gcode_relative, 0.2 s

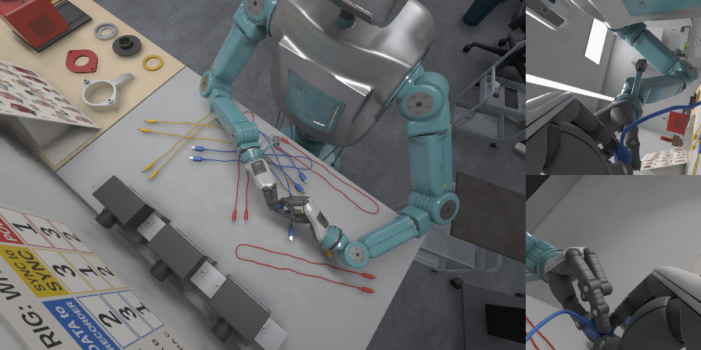R 484 110 128, 31 64 -70, 45 55 70, 2, tips 15 35 124, 16 59 126, 7 45 63. L 476 124 128, 36 -84 -40, 44 54 -72, 1, tips 15 -35 123, 16 -58 126, 7 -45 63. Base. Camera 659 174 809, -31 -20 -93, -62 78 4

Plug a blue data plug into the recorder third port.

T1 G91 G1 X0.0 Y0.0 Z0.0 A0.0 B0.0 C0.0 S3.5
T1 M100 (thumb) -1.0 -2.4 0.3
T1 M100 (index) -0.1 2.1 0.0
T2 G91 G1 X0.0 Y0.0 Z0.0 A0.0 B0.0 C0.0 S0.0
